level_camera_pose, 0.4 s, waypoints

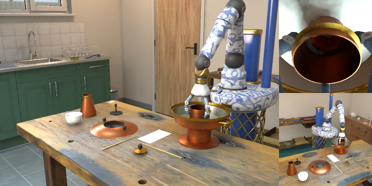R 294 451 1374, -2 100 -1, -66 -2 -75, 96, tips 0 -56 146, 50 28 146, -47 27 146. Base. Camera 1363, 0 24 97, 100 2 0
R573613593498600499434498425096t500500500i500500500m500500500 B500500500

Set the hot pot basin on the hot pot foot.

R573610593498600500434498425101t500497500i503501500m498501500
